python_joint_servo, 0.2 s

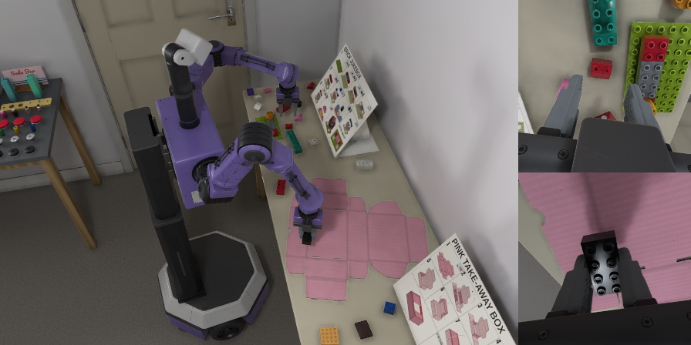R joints 162 18 -17 135 145 28 -65, 341 -350 65, -1 -1 -100, 88 -48 0, 30. L joints 89 58 89 107 -57 -108 -25, 492 244 98, 0 0 -100, -95 31 0, 48. Torso joints 682. Base. Camera -57 -1244 1479, 17 65 -74, 95 -31 -5
right.servo_j([2.827, 0.312, -0.302, 2.365, 2.528, 0.491, -1.129])
right.gripper.move(0.030)
left.servo_j([1.561, 1.010, 1.552, 1.862, -0.987, -1.878, -0.434])
left.gripper.move(0.048)
torso.move(0.682)
base.move(0.000, 0.000, 0.000)

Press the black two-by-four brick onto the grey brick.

right.servo_j([2.757, 0.252, -0.043, 2.343, 2.489, 0.515, -0.847])
right.gripper.move(0.000)
